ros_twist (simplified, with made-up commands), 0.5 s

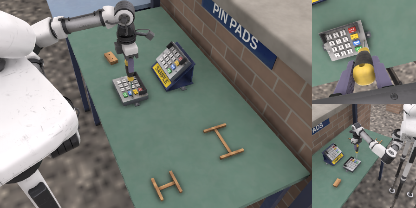R 618 130 202, 1 -1 -100, -39 -92 1, 31. Base. Camera 99 -559 913, 47 49 -73, 73 -69 1

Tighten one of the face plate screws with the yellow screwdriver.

twist: {linear: {x: 0.004, y: 0.000, z: 0.000}, angular: {x: 0.02, y: -0.02, z: -2.23}}
gripper: {position: 0.021}
cmd_vel: {linear: {x: 0.000, y: 0.000}, angular: {z: 0.000}}
